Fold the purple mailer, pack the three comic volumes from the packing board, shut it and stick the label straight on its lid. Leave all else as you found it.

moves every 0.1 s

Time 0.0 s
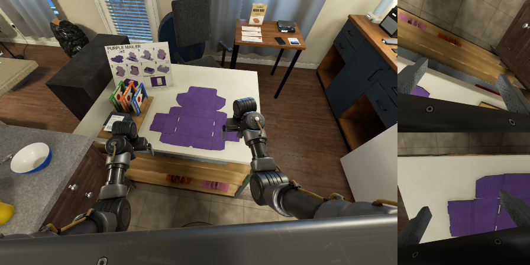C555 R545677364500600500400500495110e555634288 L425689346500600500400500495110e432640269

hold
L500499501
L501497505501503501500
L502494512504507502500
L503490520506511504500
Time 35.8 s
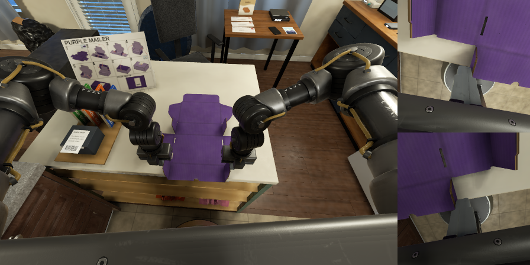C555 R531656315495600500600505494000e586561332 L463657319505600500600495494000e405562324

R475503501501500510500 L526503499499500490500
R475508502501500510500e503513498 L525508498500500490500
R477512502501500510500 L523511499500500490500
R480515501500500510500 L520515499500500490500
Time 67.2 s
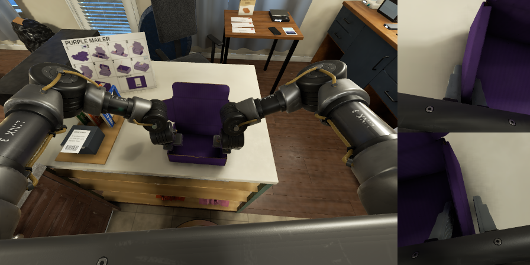C555 R529668348504592540599501490032e577571333 L469670352503593537600500492008e417568327

R504515500500500499497e497507499
R504514501
R504512502503500499497
hold
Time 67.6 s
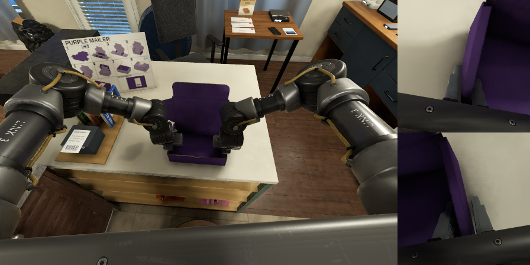C555 R529670347504593537599500489026e576570334 L469669352503593537600500492008e417568327

R504511502504500500497
hold
R504510503504499499497
R504510503505499499500
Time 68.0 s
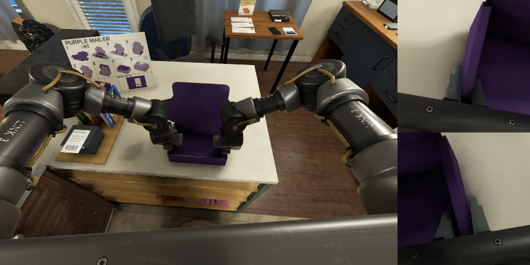C555 R529670347505593536599499489020e576571333 L469669352503593537600500492008e417568327

R504509503505499500497
hold
R504509503504499500497
hold
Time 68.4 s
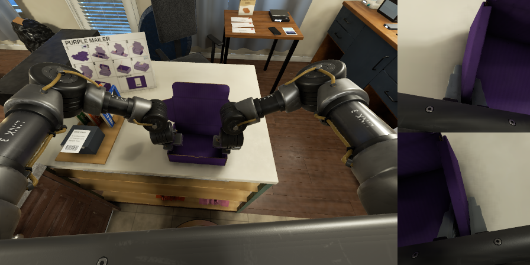C555 R529670347504593537599500488016e576571333 L469669352503593537600500492008e417568327

R504509503505499499497
hold
hold
R504509503504499499497
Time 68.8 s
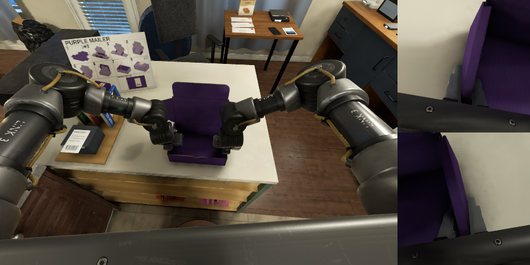C555 R529670347504593537599500488015e576571333 L469669352503593538600500492008e417568327

hold
hold
R504504503504499499493 L501502502
R503500503504499499493 L501500503
R499500508504499499495 L499499508504501500500
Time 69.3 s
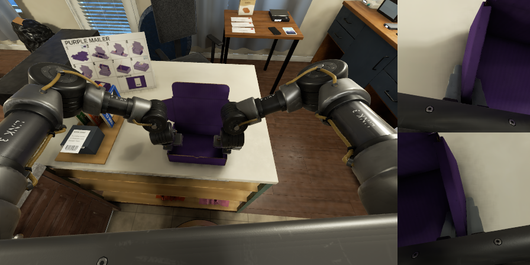C555 R529669347504593537599500489010e576570333 L469669352503592538600500492008e417567326

R495500513504499499495 L495499514503502500500
R492500517 L491500519e493494500
R490501519 L489500521501502500500
R489502521502501500500 L489501523500502500500
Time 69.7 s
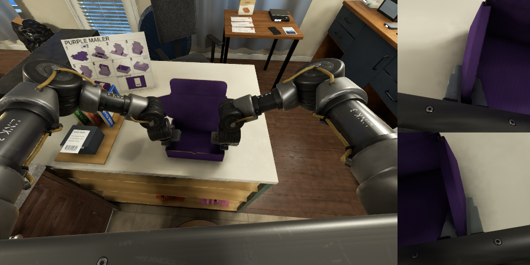C555 R526669353504592539599500489009e574570333 L466668358504591540600500490008e415566326

R490502521 L490501523500503500500
R491502518502501500500 L491501521
R493501515502501500511 L492501517501502500512
R499500509 L492501511
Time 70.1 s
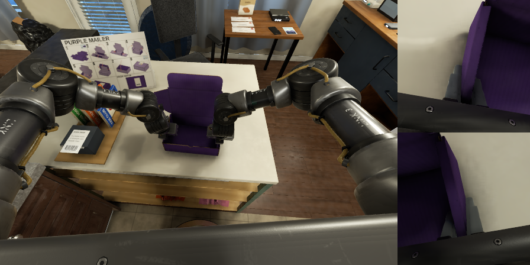C555 R523669359505592539599500487009e570570334 L463669366505592540599500488008e413565326

R504500504 L491501505
L492502501
R503503500 L495504500
R502506500 L497508500
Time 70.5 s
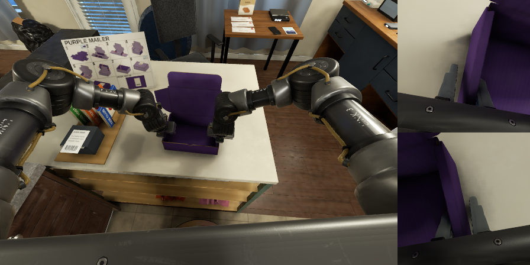C555 R523668360505592539599500487020e571570334 L461668367505591540599500488021e411565325

R501510500 L497511500
R501512500 L497514500
R501515500 L497516500
R502517501 L497518501
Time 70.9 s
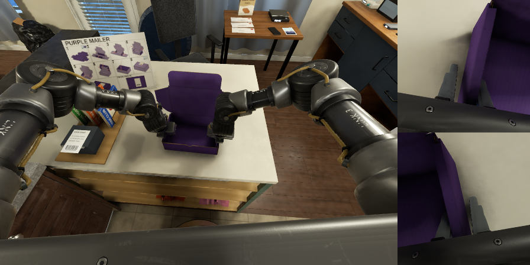C555 R523670361504592538599501487020e571571334 L461670368505592539599500488021e412566326

R502519501 L497519501
R502520502 L497521502
R502521502 L497522502
hold
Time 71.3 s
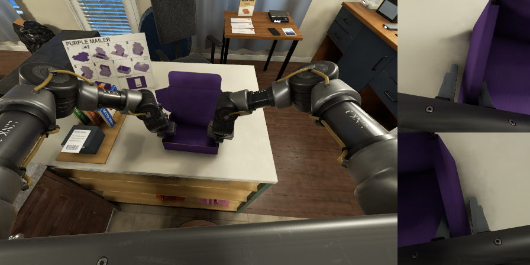C555 R523671361503594535599502487020e571572335 L461671368505593536599500488021e412567327

R503520503
hold
hold
R502509504 L501510503
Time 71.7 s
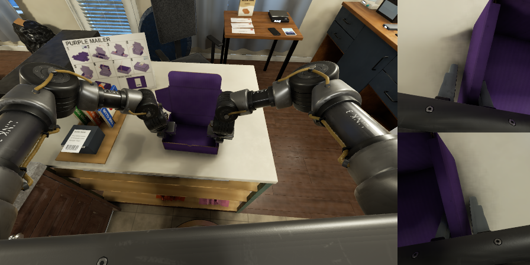C555 R523671361503594534599502487020e572572335 L461671368505594535599499488021e413567327

R500501505 L504501503
R499496505e493494502 L505495503
R499493504e493492502 L505492503
R502495502e495497500 L501496502
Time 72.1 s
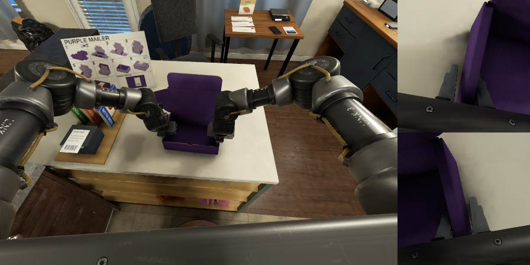C555 R523668360504593538599501487020e571569333 L462668366505592538599500487020e412565325

R505499500 L496500501
R505502500 L496503500
R502503500 L498503500
R502506500 L499506500
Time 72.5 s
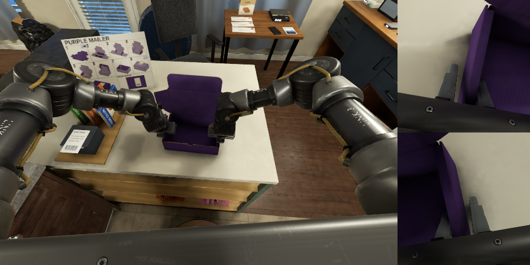C555 R524668360505592540599501487021e572569334 L462669367505591540599500487021e411566325

R502509500 L499509500500500500500
R502512500 L499512500
R502515500 L499515501
R502517500 L499517501
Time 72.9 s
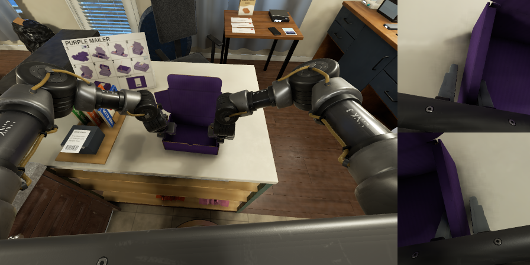C555 R524670361504592539599501487020e572570334 L462670368505592539599500487021e412567326

R502519501 L499519501
R502522501 L498522502
R503523502 L498524503
R503523503
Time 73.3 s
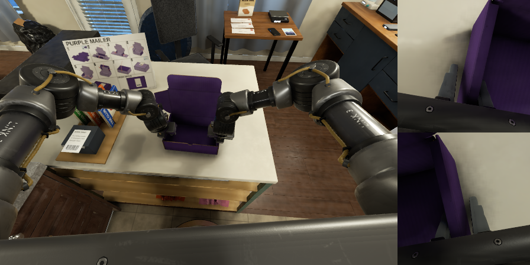C555 R523671362503593536599502487020e572571335 L462671368506593536599499487021e412568327

L498523504
hold
hold
hold
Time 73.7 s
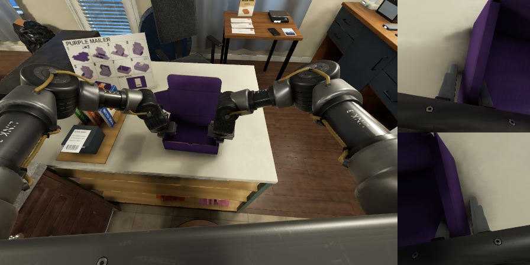C555 R523671361502594534599502487020e572571335 L462671368505594534599499487020e413568328

R502510505 L501511505e499505499
R500499505 L504499504e500495501
R498485505 L505484503
R497470502506500498500 L506469501506500500500
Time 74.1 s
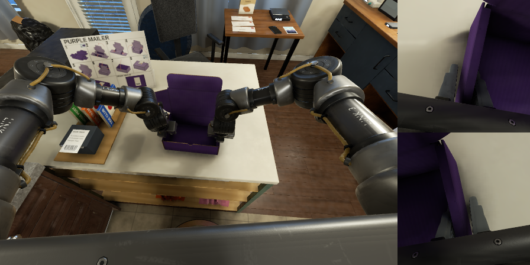C555 R523666359504593537599501487020e572569333 L463666365505593537599500487020e413564325

R497457492497500499500 L502457495498499501500
R497455483488500501500 L500455488488500502500
R497463480483500502500 L499463484482500502500
R497475481480500502500 L499475482480500503500
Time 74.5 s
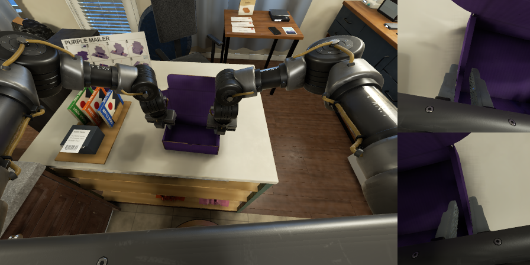C555 R522651354503598522599500488020e574558335 L463651362503598522599500487020e412552327

R497490485479500502500e502491500 L499491485480499503500
R497501491481500502500e496499501 L500501490481500503500
R498505495488500502500 L501505495487500502500
R499503498494500501500 L501502498
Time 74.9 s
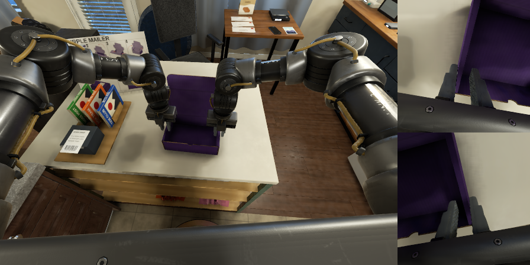C555 R521650350500600500599500488020e574556334 L463650358500600501599500487020e419550327

hold
R499500499500500500480 L500500499500500500480
hold
hold
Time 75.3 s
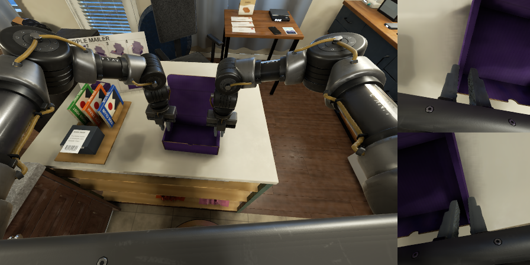C555 R521650350500600500599500488009e574556335 L463650358500600500599500487009e419550328

hold
hold
hold
hold
R500503500 L500504500
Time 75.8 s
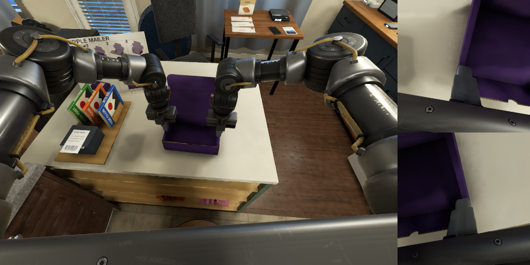C555 R521650350500600500599500488000e574556335 L463650358500600500599500487000e419550328

R500507500 L500508500
R500509500 L500509500
R500509500 L500508500
R500508500 L500508500
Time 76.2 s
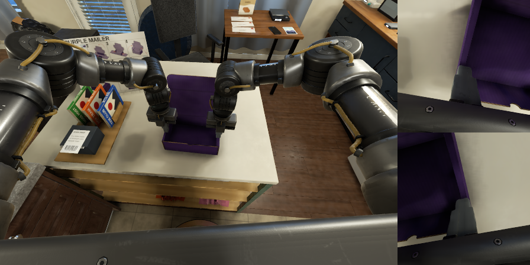C555 R521653350500600500599500488000e573558335 L463653358500600500599500487000e420552328

R501509499 L500509499
R501512499 L499512499
R501514499 L499514499
R501515499 L499515499
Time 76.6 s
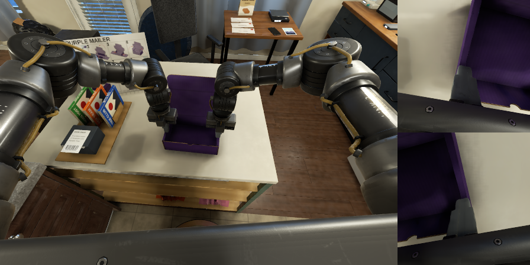C555 R520653352500600501599501488000e573559336 L463653359500600502599501487000e420553329

hold
hold
hold
hold
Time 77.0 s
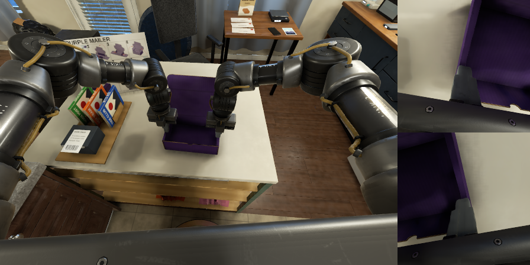C555 R520653352500600501599501488000e573559336 L463653360500600502599501487000e420553329

R507494499 L494495500
R514474498499502500500 L487476500
R519464499500510500500e521464498 L476462503e475468494
R521468495502519500500e521468496 L468460500e469467491
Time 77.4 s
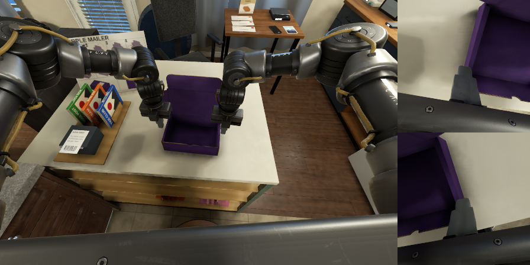C555 R526644349500600501598500479000e578551333 L457643358500600500599500487000e415546326

R527474493502526500500e529479494 L459467501
R532479495503528501500e534483491 L455475505500500500540
R536480499502528501500e534481489 L453481513506499499540
R535482499502528500500e531478488 L453484516512498498540
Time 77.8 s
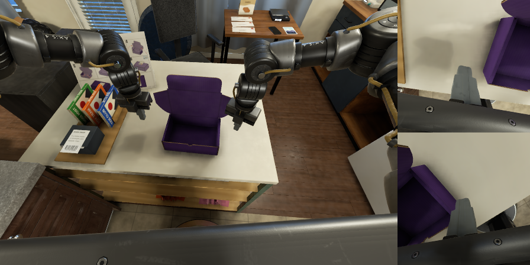C555 R539635348500600505583503444000e591543330 L439633361501600506599500488005e400537321

R530478500502528500500e525475488 L452484517516498498540
R524478500501528500500e519481490 L451485517516498499532
R519479503499528501500e515483491 L451486518515498499500
R516482506498528501500e509479492 L453488519514498499500
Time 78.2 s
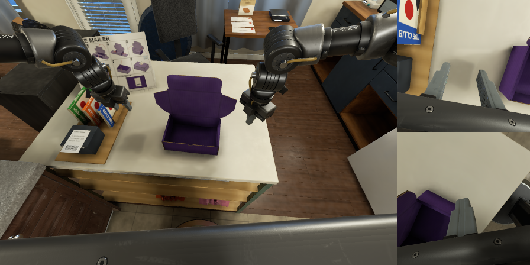C555 R549626349501600505554504416000e600535327 L419627369502596527600500491044e382535312

R514482509498528501500e505481493 L453490522515498499500
R511481510498528501500 L452493523515499499500
R509481509498528501500e504489495 L454500524510499499500
R509481509498528501500e500483495 L457507527
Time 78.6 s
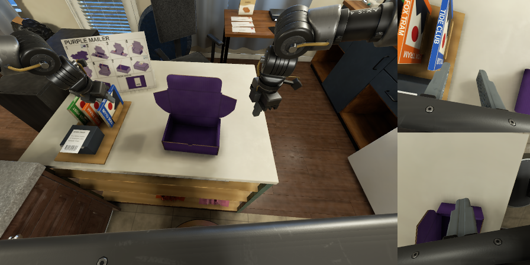C555 R553618353501600502517502402000e603528324 L401625379503591542600500492044e369537302

R511481511498528501500e502483494 L460512531
R510483511498526501500 L464515529
R507489507498517501500 L478510519
L492504507
